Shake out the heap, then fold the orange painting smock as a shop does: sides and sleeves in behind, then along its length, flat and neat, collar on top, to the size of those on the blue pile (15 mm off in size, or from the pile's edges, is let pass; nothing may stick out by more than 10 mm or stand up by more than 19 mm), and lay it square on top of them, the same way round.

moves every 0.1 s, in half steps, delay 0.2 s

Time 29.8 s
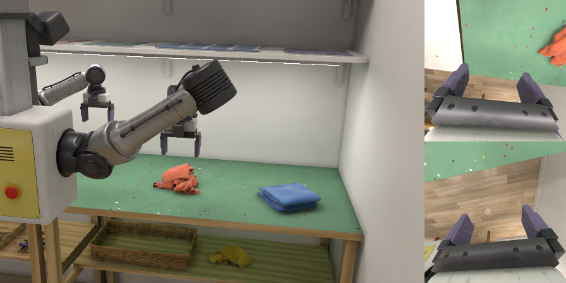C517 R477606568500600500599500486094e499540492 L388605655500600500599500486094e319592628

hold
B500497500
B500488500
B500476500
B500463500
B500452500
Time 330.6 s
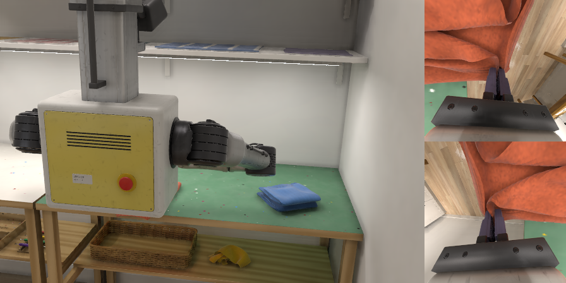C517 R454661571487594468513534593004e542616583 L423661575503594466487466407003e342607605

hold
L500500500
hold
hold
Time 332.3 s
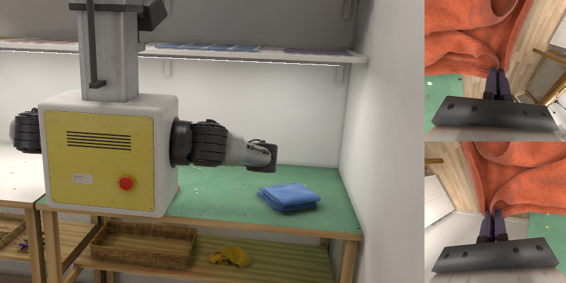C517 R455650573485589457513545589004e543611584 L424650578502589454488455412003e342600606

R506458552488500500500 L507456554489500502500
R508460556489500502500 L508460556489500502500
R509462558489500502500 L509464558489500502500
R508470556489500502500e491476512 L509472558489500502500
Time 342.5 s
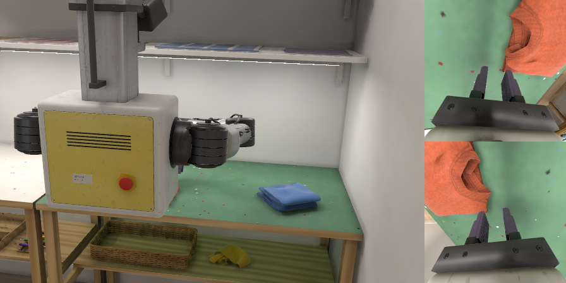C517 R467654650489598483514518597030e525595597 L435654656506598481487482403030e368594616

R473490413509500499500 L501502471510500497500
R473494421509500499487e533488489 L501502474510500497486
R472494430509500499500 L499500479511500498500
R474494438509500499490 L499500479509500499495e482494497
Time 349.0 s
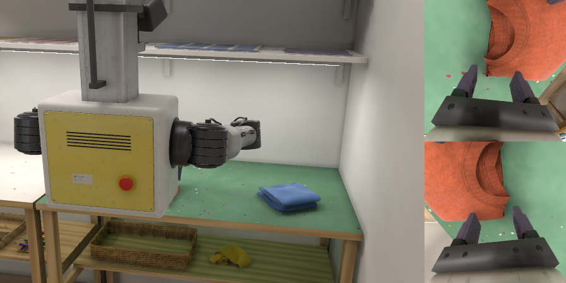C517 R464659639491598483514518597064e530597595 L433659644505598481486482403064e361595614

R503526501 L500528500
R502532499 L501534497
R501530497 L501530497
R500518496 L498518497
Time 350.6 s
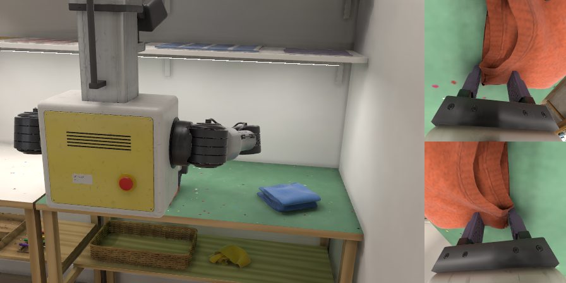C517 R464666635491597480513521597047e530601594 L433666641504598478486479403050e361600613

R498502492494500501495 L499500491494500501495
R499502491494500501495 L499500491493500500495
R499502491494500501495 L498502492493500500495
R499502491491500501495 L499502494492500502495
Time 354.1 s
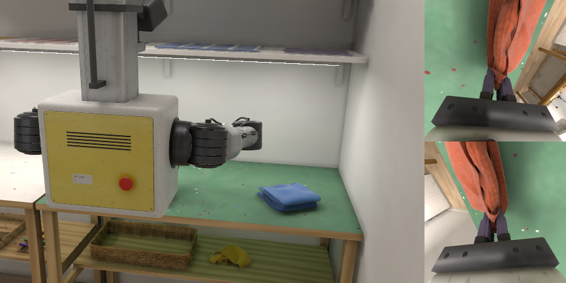C517 R463649625487590458513544589009e532596594 L431649630501590456487456411010e359594614

hold
hold
hold
hold
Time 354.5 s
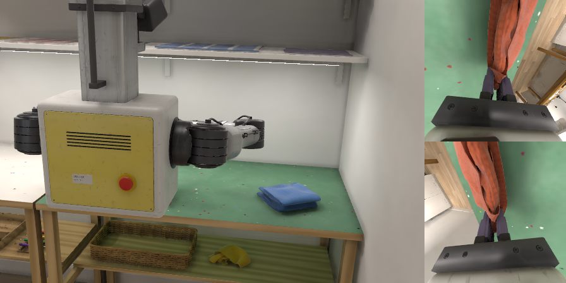C517 R463648624487590457513544589009e533595594 L431647629501589455487456411010e358593614

R498480489 L500480488
R496460479 L497460476
R497450476 L496450474
R497452476 L495450477
R496448481e511470498 L498448480
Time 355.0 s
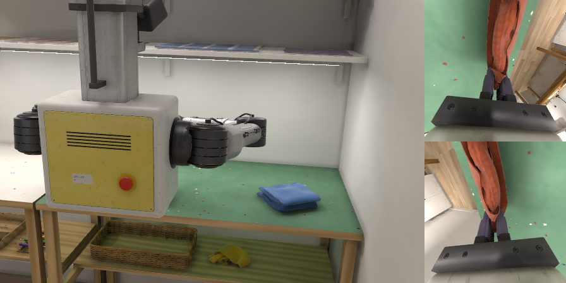C517 R462641621487590458513544589009e535592593 L430641625501590455487456411010e356590614

R497448488e507468500 L498450485
R500450493e505468501 L498450492
R501450495 L499450494e496470500
R499446494 L499446494
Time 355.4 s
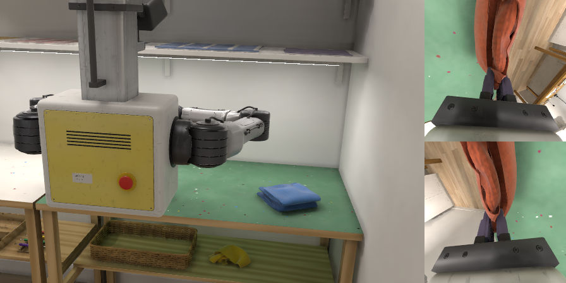C517 R462630618487590458513544589009e537586593 L430630622501590456487456411010e353586613

R498446497 L500446496
R499450498 L501450497
R501452497 L501450497
R500468500 L499468498
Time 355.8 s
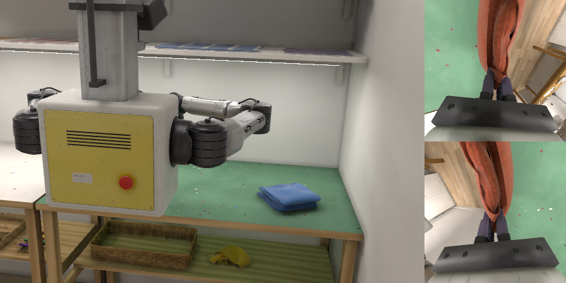C517 R461619617487590458513544589009e537580593 L430619621501590455487456411010e353579613

hold
hold
hold
hold
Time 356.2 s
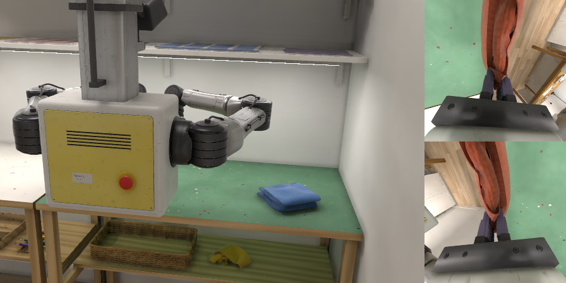C517 R461615617487590457512544589009e537578594 L430615621501590455487456411010e353577613

hold
hold
B500498498
B500488488
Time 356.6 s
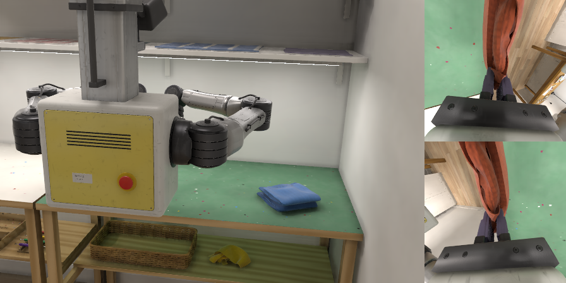C517 R461615617487590457512544589009e537578594 L430615621501589455487456411010e353577613

B500473471
L511500498 B500457455
B502448446
B504447445
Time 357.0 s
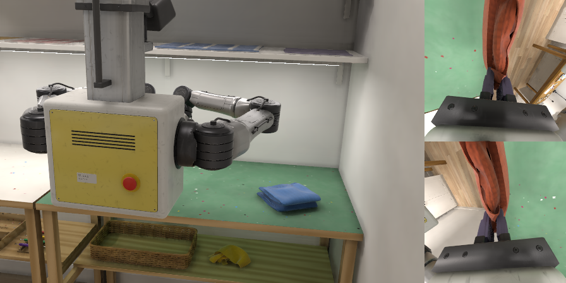C517 R473615614485590458517544588009e545578589 L442615621498589455483456412010e362577616

B505454451
B505467464
B504483482
hold
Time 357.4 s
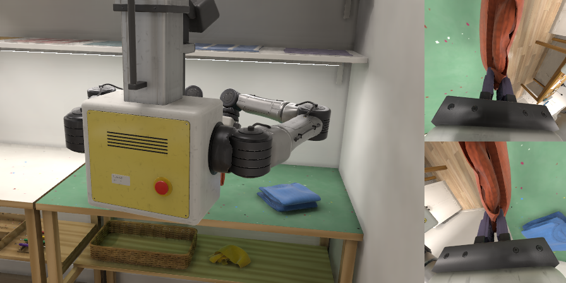C517 R513615605479590461531544584009e578578569 L482615616492589456469456416010e401577624

hold
hold
R503500498
hold
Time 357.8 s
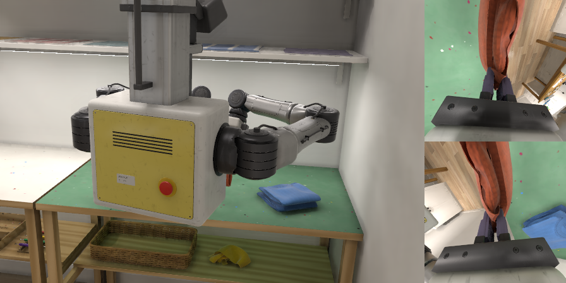C517 R515615605478589461532544584009e584578565 L485615616491589456468456416010e409577625

hold
hold
hold
hold
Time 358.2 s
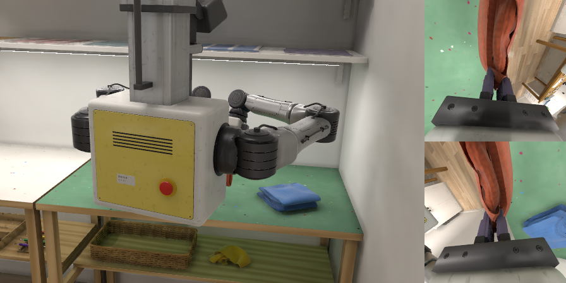C517 R516615605478590461532544584009e584578565 L486615616491589456468456416010e409577626

hold
hold
hold
hold
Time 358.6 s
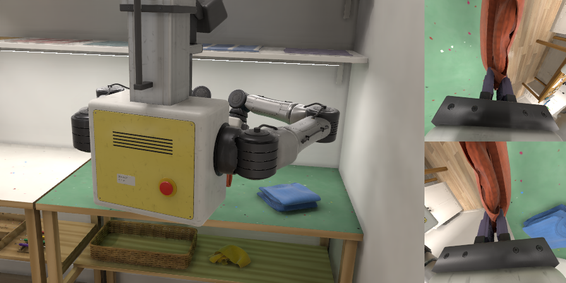C517 R516615605478590461532544584009e584578565 L486615616491589456468456416010e409577626

hold
hold
hold
hold
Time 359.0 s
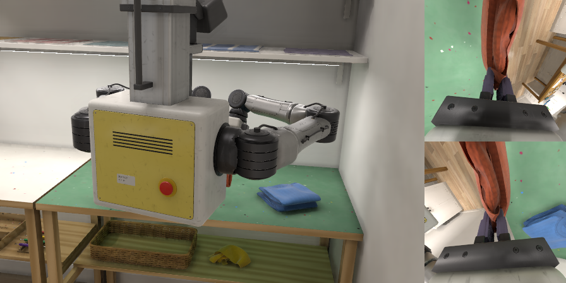C517 R516615605478590461532544584009e584578565 L486615616491589456468456416010e409577626

hold
hold
Re501466497
Re500436496
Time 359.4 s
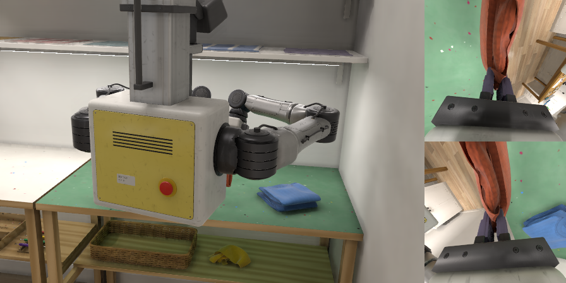C517 R516615605478590461532544584009e584578565 L486615616491589456468456416010e409577626

Re495428496
Re489430497
Re485432498
Re480432498
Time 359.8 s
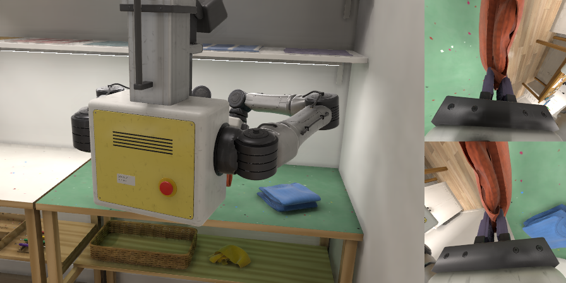C517 R516615605478589461532544584009e583564565 L486615616491589456468456416010e409577626

Re476432496
Re472436496
Re475448497
hold
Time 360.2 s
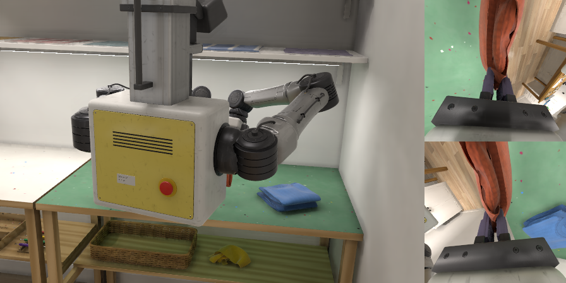C517 R516615605478589461532544584009e578550564 L486615616491589456468456416010e409577626

hold
hold
hold
R514500503500498500500 L512500500500498500500
R526500508500494500500 L524500502500494500500
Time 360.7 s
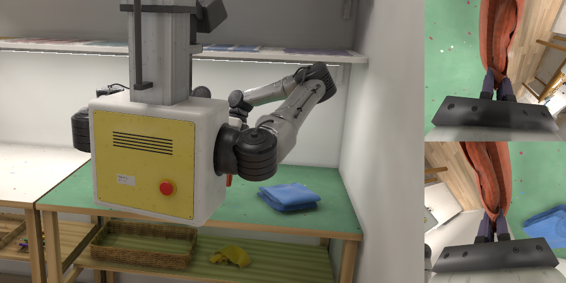C517 R516615605478590461532544584009e577547564 L486615616491589456468456416010e409577626

R539502511500492500500 L536502502500490500500
R545502512500490500500e510502494 L542502503500490500500
R549502515500488500500 L545502501500490500500
R554500516500486500500 L550502502500486500500
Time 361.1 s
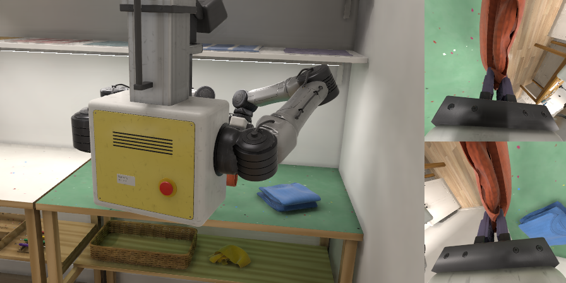C517 R522615606480590460528544585009e578548563 L491615616493589456473456415010e413577626

R559502516500486500500 L555502502500486500500
R563504515499486498500 L560502499500486500500
R568504515499484498500e514508492 L563502497500484500500e549496496
R569502514500482500500e512506493 L565502496499482498500e551496495
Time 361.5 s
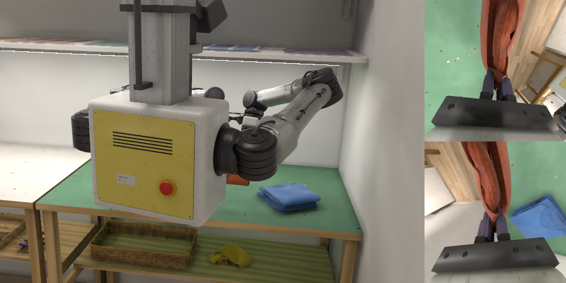C517 R535616610484589458518544588009e582551562 L504616616498589455482456412010e425578626

R570502511500482500500e514508492 L567502495499482498500
R572504510500482500500e515510491 L569504491500482500500
R572504508499482498500e514508492 L571504485500482500500
R573502505499482498500e515508491 L571502483500482500500
